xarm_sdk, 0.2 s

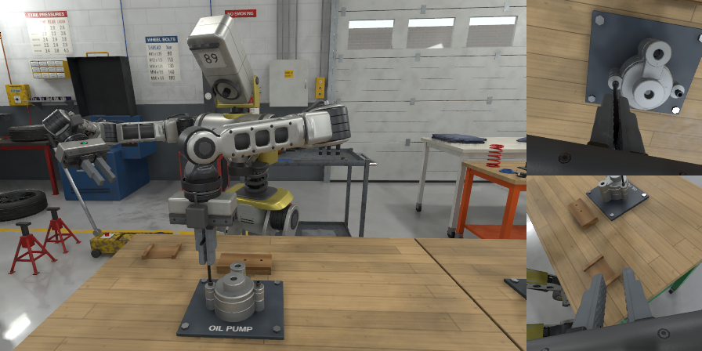R 470 -131 212, 0 77 -64, 100 0 0, 21. L 536 242 121, 0 0 -100, -35 94 0, 5. Base. Camera 911 562 404, -85 -45 -26, -47 88 -1
right.set_servo_cartesian([470.1, -131.5, 211.8, 179.8, -50.0, 89.9])
right.set_gripper_position(158)
left.set_servo_cartesian([536.0, 242.4, 121.4, 179.8, 0.0, -159.7])
left.set_gripper_position(35)
base.move(0.0, 0.0, 0.0)

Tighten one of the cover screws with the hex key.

right.set_servo_cartesian([469.9, -131.2, 211.8, 179.8, -50.0, 89.9])
left.set_servo_cartesian([534.9, 244.1, 121.4, 179.8, 0.0, -133.2])
left.set_gripper_position(0)
